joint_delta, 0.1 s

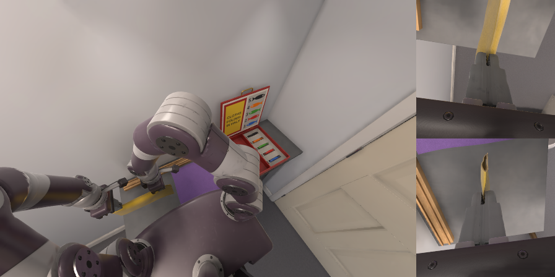R joints -49 17 15 118 1 30 -41, 274 57 181, 0 0 -100, -100 2 0, 2. L joints 12 -2 25 135 1 22 76, 279 237 182, 0 -1 -100, -100 2 0, 2. Torso joints 769. Base. Camera 7 -33 796, 53 -28 -80, -47 -88 0

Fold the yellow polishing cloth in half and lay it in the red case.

R500501500500499500501501 L500501500500497499503501 B500500500
